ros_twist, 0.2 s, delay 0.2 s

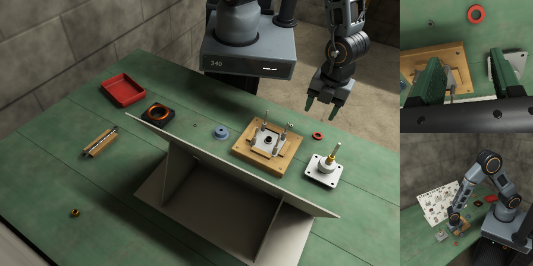R 338 262 923, 1 1 -100, 41 91 1, 56. Base. Camera 967 16 1465, -66 -10 -74, -16 99 1

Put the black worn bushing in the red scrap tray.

twist: {linear: {x: 0.066, y: -0.207, z: 0.004}, angular: {x: -0.01, y: 0.00, z: -0.02}}
gripper: {position: 0.056}
cmd_vel: {linear: {x: 0.000, y: 0.000}, angular: {z: 0.00}}
